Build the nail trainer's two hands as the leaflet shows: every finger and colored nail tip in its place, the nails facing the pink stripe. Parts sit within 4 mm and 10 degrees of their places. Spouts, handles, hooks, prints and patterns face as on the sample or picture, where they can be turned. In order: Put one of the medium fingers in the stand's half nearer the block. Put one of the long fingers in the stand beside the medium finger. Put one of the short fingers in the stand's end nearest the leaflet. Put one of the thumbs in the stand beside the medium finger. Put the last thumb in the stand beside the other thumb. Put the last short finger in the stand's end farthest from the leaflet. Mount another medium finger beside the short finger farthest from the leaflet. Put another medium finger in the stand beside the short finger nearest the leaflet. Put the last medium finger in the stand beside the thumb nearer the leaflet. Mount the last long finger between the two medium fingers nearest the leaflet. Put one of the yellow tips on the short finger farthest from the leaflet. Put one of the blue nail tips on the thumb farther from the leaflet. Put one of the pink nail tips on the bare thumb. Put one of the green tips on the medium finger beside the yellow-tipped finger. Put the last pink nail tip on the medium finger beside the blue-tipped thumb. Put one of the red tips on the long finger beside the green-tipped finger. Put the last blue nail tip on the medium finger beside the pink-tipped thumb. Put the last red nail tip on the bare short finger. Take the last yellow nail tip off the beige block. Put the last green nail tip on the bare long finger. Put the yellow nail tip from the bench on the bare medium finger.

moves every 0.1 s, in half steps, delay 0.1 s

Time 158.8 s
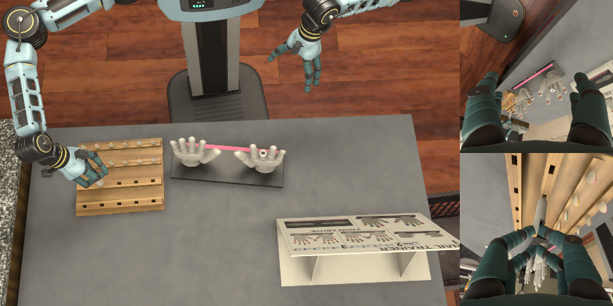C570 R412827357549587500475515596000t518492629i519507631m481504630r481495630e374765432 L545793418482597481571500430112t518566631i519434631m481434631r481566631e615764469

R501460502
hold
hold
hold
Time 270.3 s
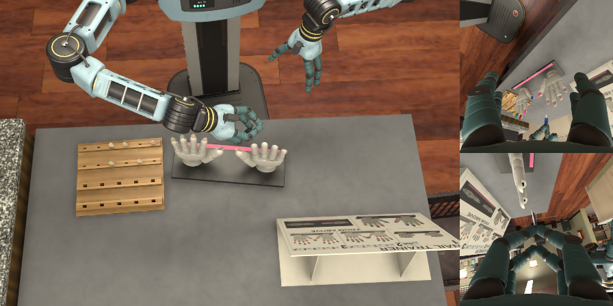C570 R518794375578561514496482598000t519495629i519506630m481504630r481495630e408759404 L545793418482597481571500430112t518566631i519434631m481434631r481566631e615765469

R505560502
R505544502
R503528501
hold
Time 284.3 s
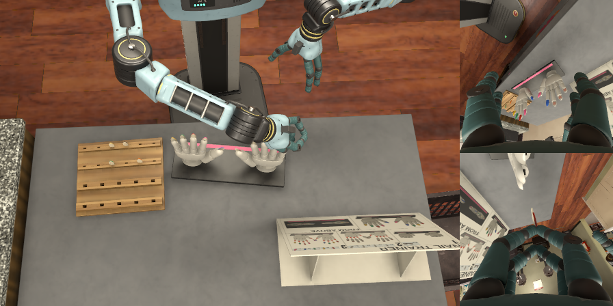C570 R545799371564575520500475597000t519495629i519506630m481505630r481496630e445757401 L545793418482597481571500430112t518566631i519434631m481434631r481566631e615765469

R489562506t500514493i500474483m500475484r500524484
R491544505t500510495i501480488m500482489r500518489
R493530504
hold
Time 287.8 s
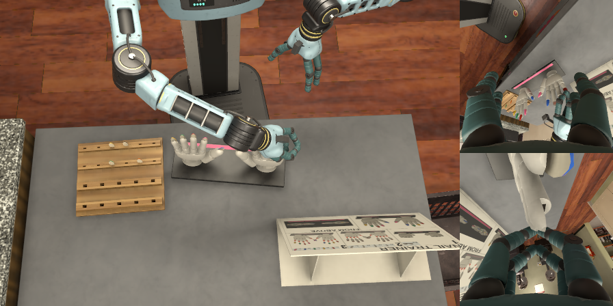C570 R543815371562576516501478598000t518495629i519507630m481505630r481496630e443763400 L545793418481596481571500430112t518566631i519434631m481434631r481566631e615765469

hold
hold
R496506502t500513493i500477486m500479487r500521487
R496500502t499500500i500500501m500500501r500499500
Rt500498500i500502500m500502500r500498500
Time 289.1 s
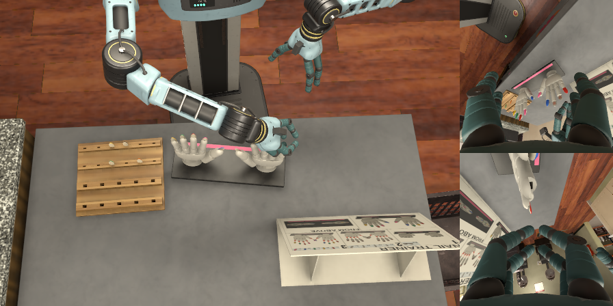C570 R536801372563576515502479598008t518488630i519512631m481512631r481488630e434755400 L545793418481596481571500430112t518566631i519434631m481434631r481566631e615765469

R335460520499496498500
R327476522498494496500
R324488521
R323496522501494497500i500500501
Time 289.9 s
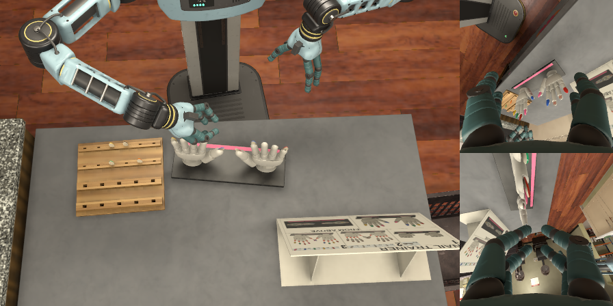C570 R482797378565574516498481598014t518485631i519515631m481515631r481485631e386757418 L545793418481596481571500430112t518566631i519434631m481434631r481566631e615765469

R325522523499494498500
R327528522499494498500
R329532521
R329540521499494498500
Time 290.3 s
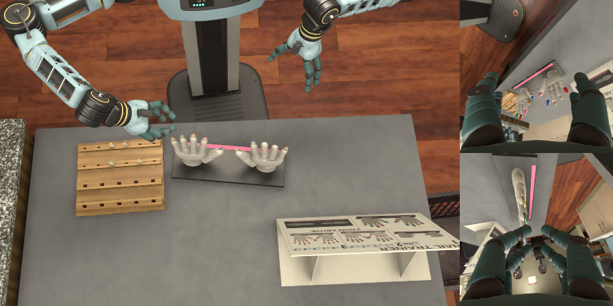C570 R454800382566573517495482598013t518485631i519515631m481515631r481485631e372762434 L545793418481596481571500430112t518566631i519434631m481434631r481566631e615765469

R331546520
R335558520499496498500
R342570520499496498500
R368582517
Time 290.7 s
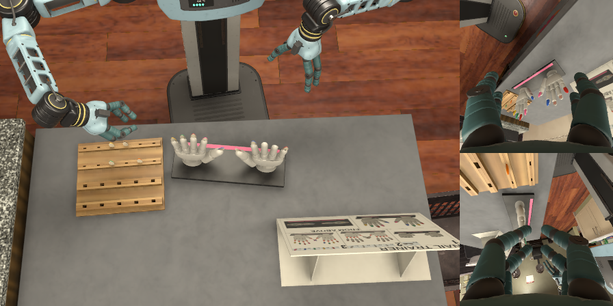C570 R428809385567572517493483598013t518485631i519515631m481515631r481485631e367765448 L545793418481596481571500430112t518566631i519434631m481434631r481566631e615765469

R399592515e494516522
R440594510501498502500
R469590506
R490584503
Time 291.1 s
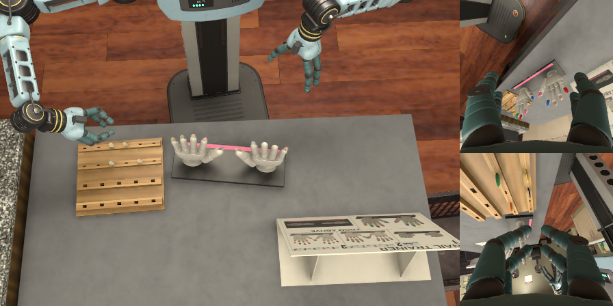C570 R415823386567571518492483598013t518485631i519515631m481515631r481485631e366767450 L545793418482597481571500430112t518566631i519434631m481434631r481566631e615765469

R497580504
R499574503
R499564503
R501548502
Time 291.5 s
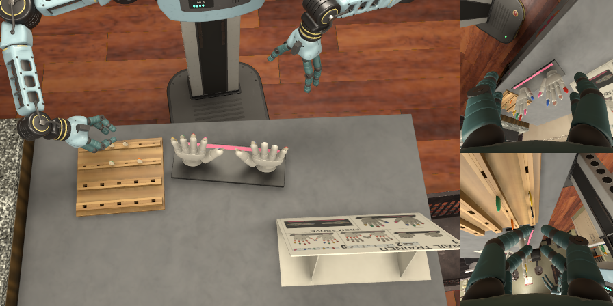C570 R414836387567572519491482598013t518485631i519515631m481515631r481485631e367768447 L545793418482597481571500430112t518566631i519434631m481434631r481566631e615765469

R501530502
R501516502
hold
hold
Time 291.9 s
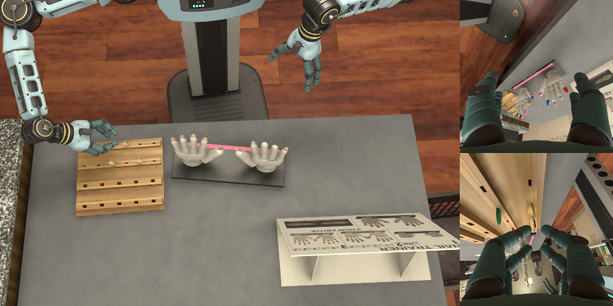C570 R414840386567572518492483598013t518485631i519515631m481515631r481485631e367769446 L545793418482597481571500430112t518566631i519434631m481434631r481566631e615765469

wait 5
R502498504
R504498503
hold
R504498503
hold
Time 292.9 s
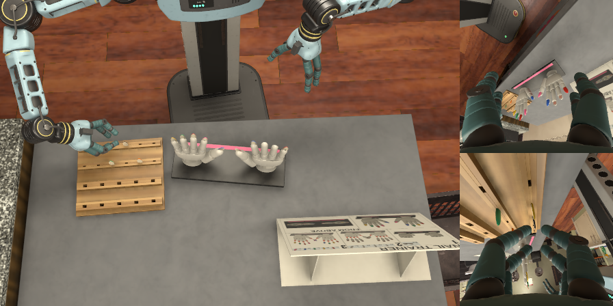C570 R415840386567572518492483598013t518485631i519515631m481515631r481485631e367769446 L545793418482597481571500430112t518566631i519434631m481434631r481566631e615765469

hold
hold
R501512502
R501522502500502500500
R501530502
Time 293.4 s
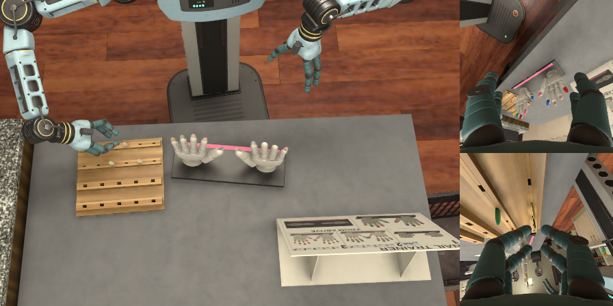C570 R415841387567572518492483598013t518485631i519515631m481515631r481485631e368769445 L545793418482597481571500430112t518566631i519434631m481434631r481566631e615765469

R501528502
hold
hold
R501502502
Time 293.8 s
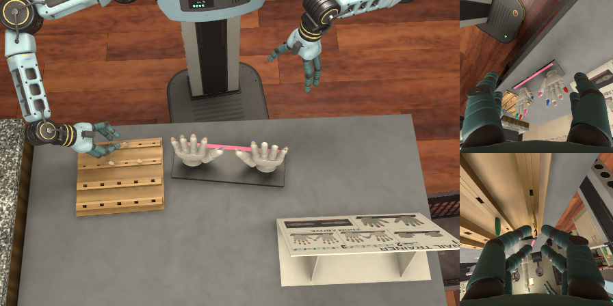C570 R415845387567572518492482598013t518485631i519515631m481515631r481485631e368770444 L545793418482597481571500430112t518566631i519434631m481434631r481566631e615765469

Rt500504501i500494500m500496501r500505500
hold
Rt500505500i500494499m500496500r500506499
Rt500506500i500494500m500495500r500506500
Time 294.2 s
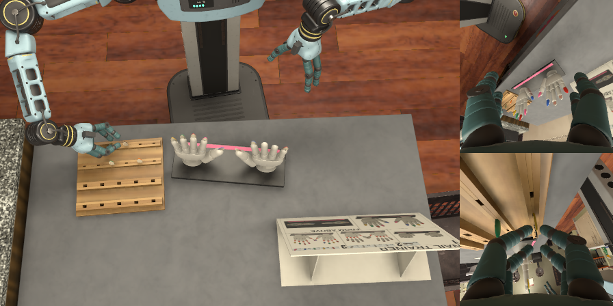C570 R415845387567572518492483598006t518489632i519511632m481512631r481489631e368770444 L545793418482597481571500430112t518566631i519434631m481434631r481566631e615765469

Rt500506500i500494500m500494500r500505500
Rt500505500r500505500
Rt500502499i500498499r500501500
Rt500512493i500481489m500484491r500516491
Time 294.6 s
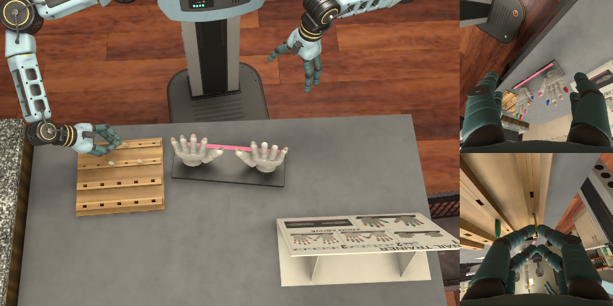C570 R415845387567572518492483598000t518493632i519508633m481508632r481494631e368770444 L545793418482597481571500430112t518566631i519434631m481434631r481566631e615765469

Rt500522486i500467477m500470479r500530479
Rt500529480i500459465m500462467r500538467
Rt500527481i500460466m500464469r500537468
R501492502t500525484i500462470m500466473r500535472
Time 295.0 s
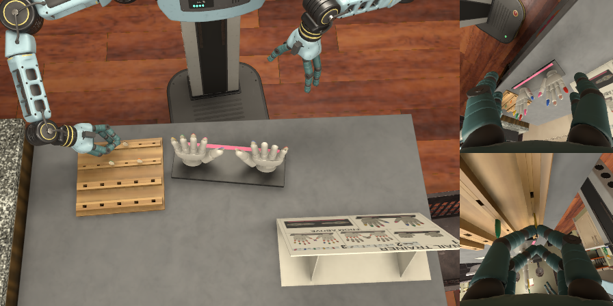C570 R415845387567572518492483598000t518495630i519507631m481505630r481496630e368770444 L545793418482597481571500430112t518566631i519434631m481434631r481566631e615765469

R501486502t500519489i500469478m500473481r500528481
R501476502t500514493i500476486m500481488r500520488
R501468502t500512494i500478488m500483490r500518490
R499466503
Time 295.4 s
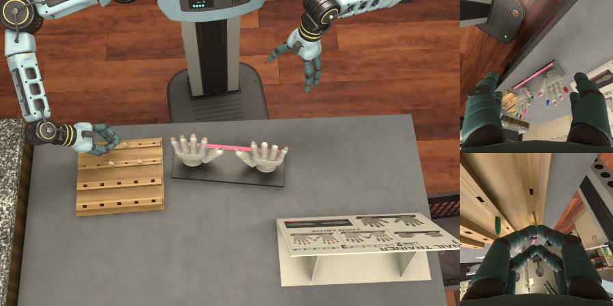C570 R415843386567572518493483598000t518494630i519507631m481506630r481495630e368770445 L545793418482597481571500430112t518566631i519434631m481434631r481566631e615765469

R499468503
R499478503
R501486502
hold
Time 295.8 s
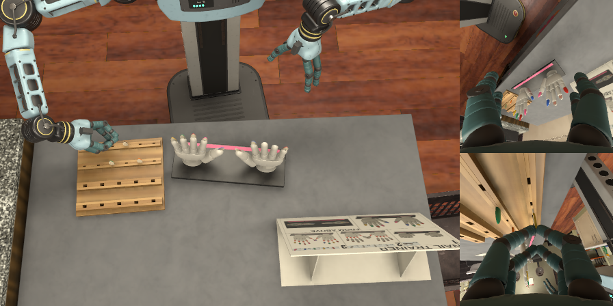C570 R415839387567572518493483598000t518494631i519507631m481506630r481495630e367769447 L545793418482597481571500430112t518566631i519434631m481434631r481566631e615765469

hold
hold
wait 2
R508478502
R519452501
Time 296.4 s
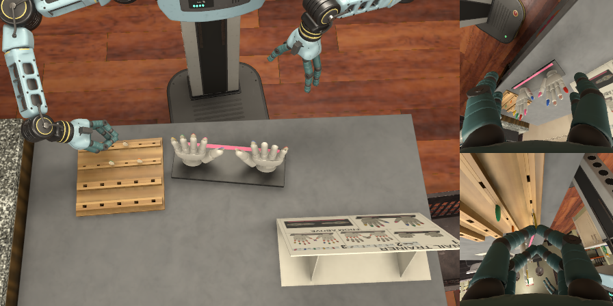C570 R415838387567572518492483598000t518494631i519507631m481506630r481495630e367769447 L545793418482597481571500430112t518566631i519434631m481434631r481566631e615765469

R546420497
R575398495500502500500
R605388492500502500500
R622388490500504500500t500516492i500474483m500478486r500522486
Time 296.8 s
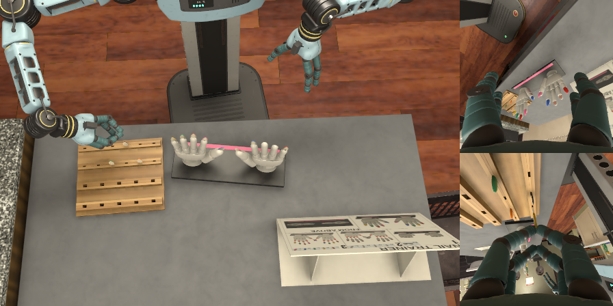C570 R425824385567572517493483598000t518494631i519507631m481506630r481495630e367767448 L545793418482597481571500430112t518566631i519434631m481434631r481566631e615765469

R636396490t500518490i500470480m500474483r500526483
R640402489500504500500t500521488i500467476m500471479r500529479
R645408489500504500500t500523486i500464472m500468476r500533475e533482427 Le502500499
R647412490500504500500t500526483i500461468m500465472r500535471
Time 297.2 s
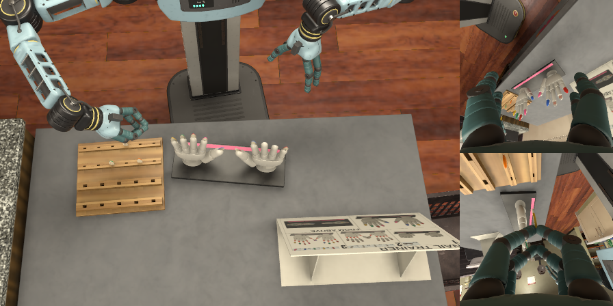C570 R447808383566573516495483598000t518494630i519506631m481505630r481496630e370766439 L545793418482597481571500430112t518566631i519434631m481434631r481566631e615765469

R651414488500504500500t500527482i500460466m500464470r500536469
R654420489500504500500
R655424488500504500500e580468404
R657428487500506500500e591462407
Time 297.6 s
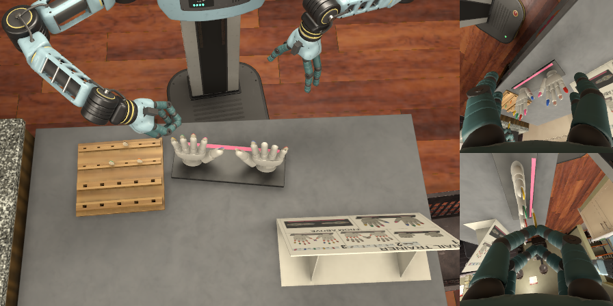C570 R471795380566574515497482598000t518494630i519506631m481505630r481496630e379762424 L545793418482597481571500430112t518566631i519434631m481434631r481566631e615765469

R659432486e602458412
R660436488e612454421
R662440487497506499500e624456427
R664446488e635456438
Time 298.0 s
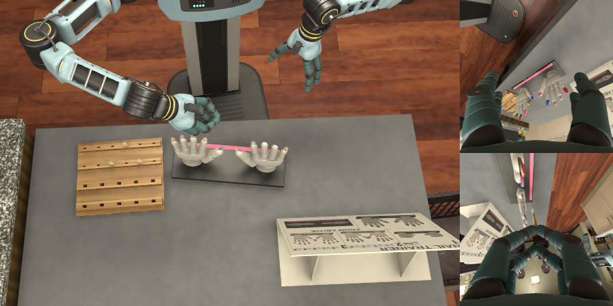C570 R497784378565574514499482598000t518494630i519506631m481505630r481496630e396754411 L545793418482597481571500430112t518566631i519434631m481434631r481566631e615766469

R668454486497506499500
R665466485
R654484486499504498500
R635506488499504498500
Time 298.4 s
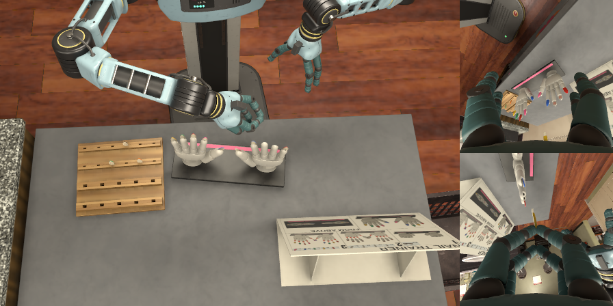C570 R523778375565575513501482598000t518494630i519506631m481505630r481496630e420749403 L545793418482597481571500430112t518566631i519434631m481434631r481566631e614766468

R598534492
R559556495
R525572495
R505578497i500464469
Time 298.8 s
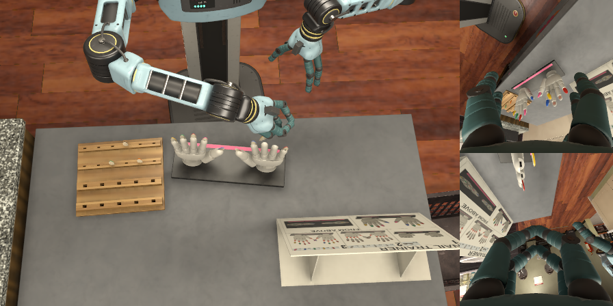C570 R536785373565575512502482598000t518497629i519504630m481505630r481496630e432751401 L545793418481596481571500430112t518566631i519434631m481434631r481566631e614766468

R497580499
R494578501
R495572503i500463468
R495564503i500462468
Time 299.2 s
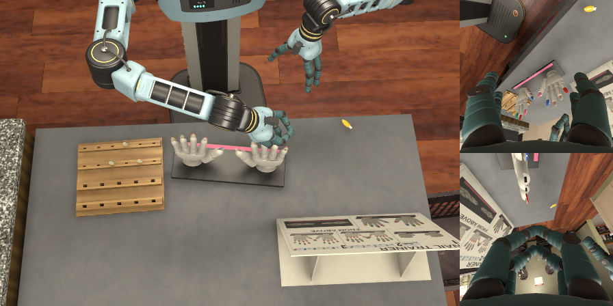C570 R536797373566574512502483598000t518496629i519505630m481505630r481496630e431757400 L545793418481596481571500430112t518566631i519434631m481434631r481566631e615766469

R495548503
R495532503t500520487i500468475m500470477r500530477
Rt500514492i500475484m500478485r500522485
R496506502t500507496i500484491m500487492r500513492
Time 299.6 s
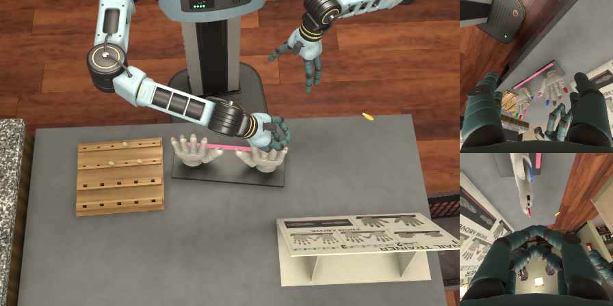C570 R536804373566574511503483598000t518496629i519506631m481506630r481496630e430760400 L545793418481596481571500430112t518566631i519434631m481434631r481566631e615766469

Rt500501499i500494496m500497497r500504497
Rt500498500i500499498m500501499r500499499
hold
Rt500499500i500499499
hold
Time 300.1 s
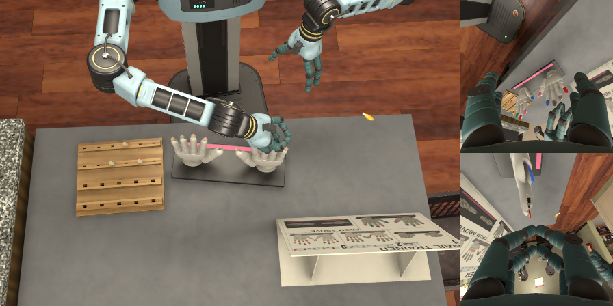C570 R536804373566574511503483598000t518492630i519507630m481509630r481493630e430760400 L545793418481596481571500430112t518566631i519434631m481434631r481566631e615766469

Rt500498501i500501501m500503502r500498502
Rt500499501m500502502
hold
Rt500501501i500499501m500499501r500501501
Rt500502500i500498500m500497500r500502500
Rt500503500i500498500m500496500r500503500
Rt500504497i500493496m500493496r500508496
R494500501t500515492i500477486m500477486r500523486
Rt500518489i500472481m500472481r500528481
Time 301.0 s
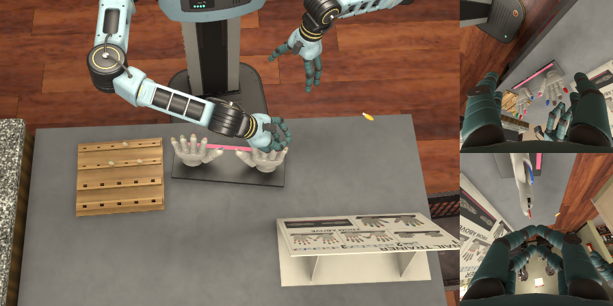C570 R536804373566574511503483598000t518494630i519506630m481506630r481495630e430760400 L545793418481596481571500430112t518566631i519434631m481434631r481566631e615766469

Rt500511494i500482490m500482490r500518489
Rt500504498i500492496m500493496r500508496
Rt500499500i500499499m500500499r500501499
Rt500499500r500501499
Rm500499499
R496488502i500498499
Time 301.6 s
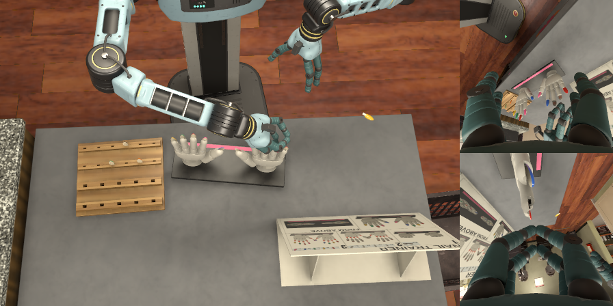C570 R535805373566574511503483598000t518493630i519506630m481508630r481494630e430760400 L545793418481596481571500430112t518566631i519434631m481434631r481566631e615766469

R495468503t500499501i500501501m500501501r500499501
R479450503
R454438503t500500501
R416442500t500502500i500499500m500499500r500501500
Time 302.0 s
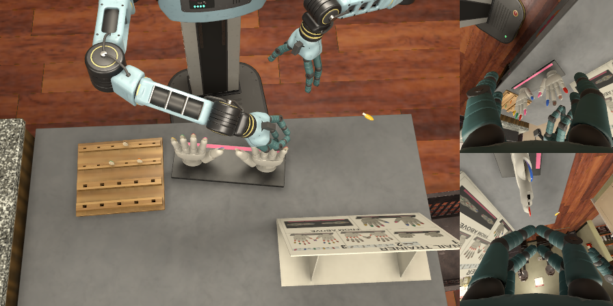C570 R534800373566574511503483598000t518491631i519507631m481509631r481493631e427758400 L545793418481596481571500430112t518566631i519434631m481434631r481566631e615766469

R378456498501498497500t500503500i500498500m500498500r500501500
R352474497t500492500i500509500m500508500r500490500
R339490497500496496500m500508500r500490500
R335506499500494496500i500508500m500507500r500492500
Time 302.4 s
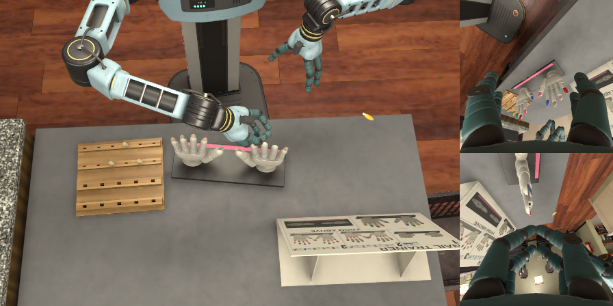C570 R516793373567573511502483599005t518489631i519510631m481511631r481490631e409757404 L545793418481596481571500430112t518566631i519434631m481434631r481566631e615766469

R334516500502494495500e379524557
R335524499503494496500i500501500
R335530499503494496500t500501500m500499500r500501500
R337536498501494497500t500501500i500499500r500501500
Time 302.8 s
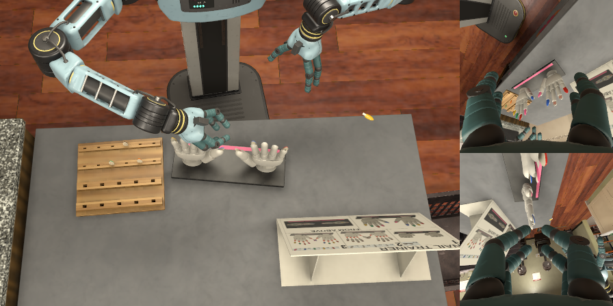C570 R490795373569571513499483599015t518484631i519516631m481516631r481484631e390761414 L545793418481596481571500430112t518566631i519434631m481434631r481566631e615766469

R338542500501496497500
R338546500500496496500
R341550501502496495500
R342556500502494495500
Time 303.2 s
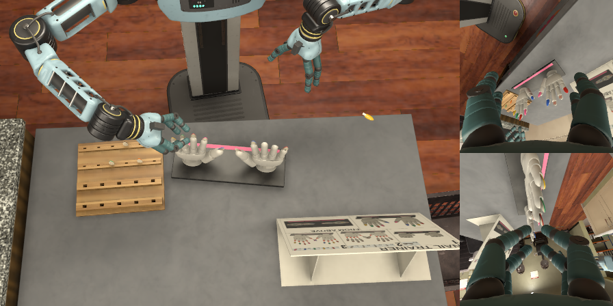C570 R464802372571569514497483599014t518485631i519515631m481515631r481485631e377766427 L545793418481596481571500430112t518566631i519434631m481434631r481566631e615766469

R344560499
R347566499501496497500
R350574500501496497500
R359584500501496497500
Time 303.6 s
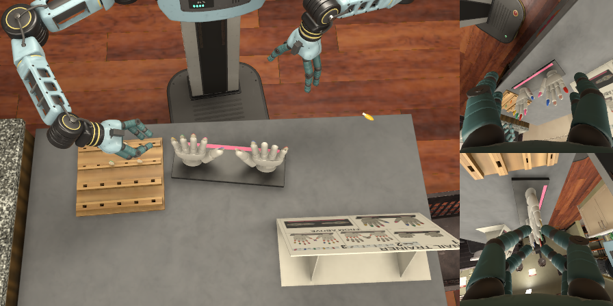C570 R439811372572567516494483598014t518485631i519515631m481515631r481485631e372768435 L545793418481596481571500430112t518566631i519434631m481434631r481566631e615766469

R368596500501496497500
R393602500e505516493
R426602502500498500500
R458592502
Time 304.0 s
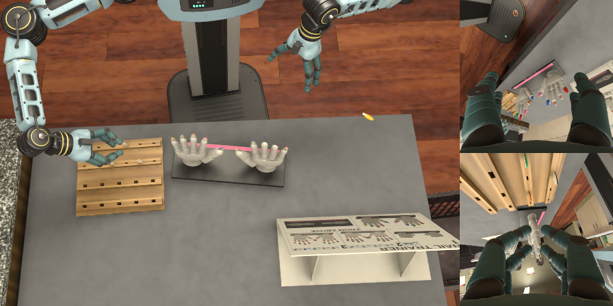C570 R419826372574565518492482598014t518485631i519515631m481515631r481485631e372771436 L545793418482597481571500430112t518566631i519434631m481434631r481566631e615766469

R481576503
R492556502
R499536503
R499520503
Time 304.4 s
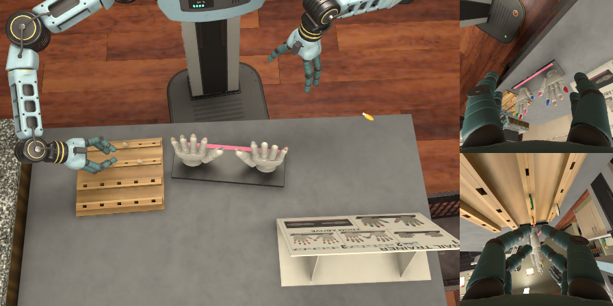C570 R415838372573565518491482598014t518485631i519515631m481515631r481485631e374774433 L545793418482597481571500430112t518566631i519434631m481434631r481566631e615766469

hold
hold
R501500502
hold
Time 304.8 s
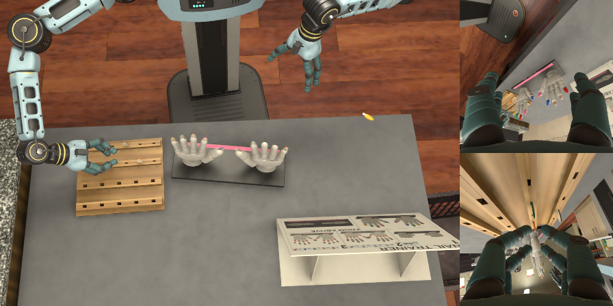C570 R415840372573566518492482598014t518485631i519515631m481515631r481485631e374774433 L545793418482597481571500430112t518566631i519434631m481434631r481566631e615766469

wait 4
R502498504
R504498503
hold
R504498503
hold
hold
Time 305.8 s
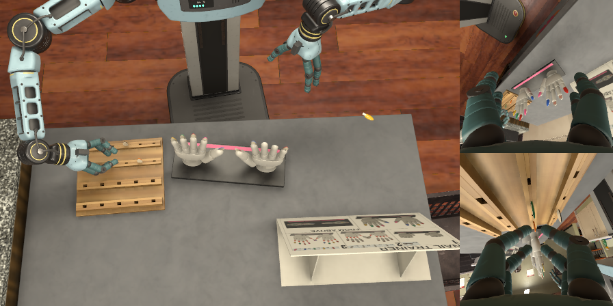C570 R416840372573566518491482598014t518485631i519515631m481515631r481485631e374774433 L545793418482597481571500430112t518566631i519434631m481434631r481566631e615766469

hold
R499512503
R499524503498500501500
R499530503
R501528502
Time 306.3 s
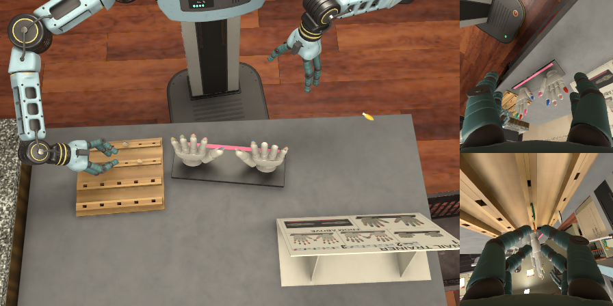C570 R416842372573566518492483598014t518485631i519515631m481515631r481485631e374775432 L545793418482597481571500430112t518566631i519434631m481434631r481566631e615766469

R501518502
hold
hold
Rt500505500i500495500m500496500r500505500
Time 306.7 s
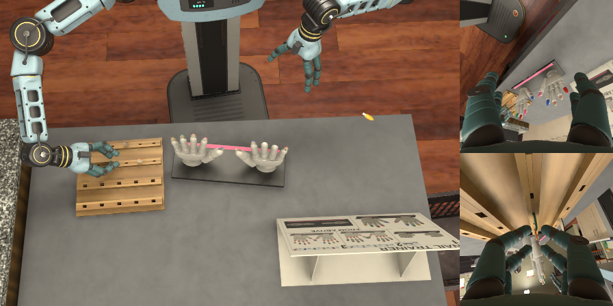C570 R416845372573566518492483598014t518485631i519515631m481515631r481485631e375776432 L545793418482597481571500430112t518566631i519434631m481434631r481566631e615766469

hold
Rt500505500i500495500m500496500r500505500
Rt500505500i500495500m500496500r500505500
Rt500505500i500495500m500496500r500505500
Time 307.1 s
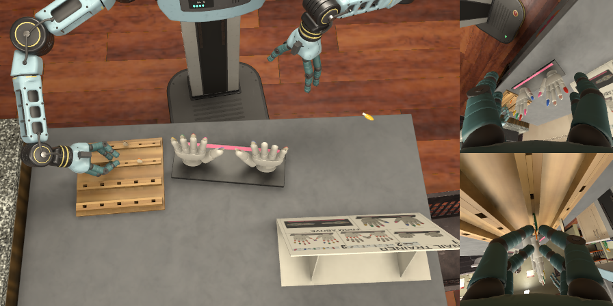C570 R416845372573566518492483598004t518490631i519510631m481511631r481490631e375776432 L545793418482597481571500430112t518566631i519434631m481434631r481566631e615766469

Rt500505500i500495500m500496500r500505500
Rt500500499i500500499m500496500r500504500
Rt500501499i500498499r500501500
Rt500512494i500481490m500484492r500516491
